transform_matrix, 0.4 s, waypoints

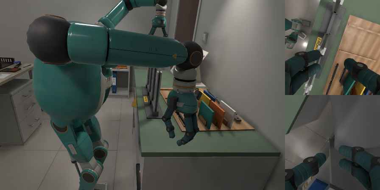R 468 -429 173, 3 -4 -100, 73 -68 5, 19, tips 0 -18 146, 12 18 146, -12 18 146. L 379 268 358, 0 1 -100, 89 45 0, 35, tips 0 27 145, 12 -26 147, -12 -26 147. Base. Camera 386 -857 482, -6 91 -40, 99 10 6
right matrix: 0.683 0.729 0.029 0.468 0.730 -0.682 -0.040 -0.429 -0.010 0.048 -0.999 0.173; gripper: 0.019; thumb: 0.000 -0.018 0.146; index: 0.012 0.018 0.146; middle: -0.012 0.018 0.146
left matrix: -0.454 0.891 -0.001 0.379 0.891 0.454 0.008 0.268 0.008 0.003 -1.000 0.358; gripper: 0.035; thumb: 0.000 0.027 0.145; index: 0.012 -0.026 0.147; middle: -0.012 -0.026 0.147
base: 0.000 0.000 0.000

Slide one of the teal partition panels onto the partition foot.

right matrix: 0.681 0.731 0.031 0.468 0.732 -0.680 -0.042 -0.429 -0.010 0.051 -0.999 0.173; thumb: 0.000 -0.019 0.146
left matrix: -0.453 0.891 -0.002 0.379 0.891 0.453 0.024 0.268 0.023 0.009 -1.000 0.359; gripper: 0.036; index: 0.012 -0.027 0.147
base: -0.008 -0.011 0.241
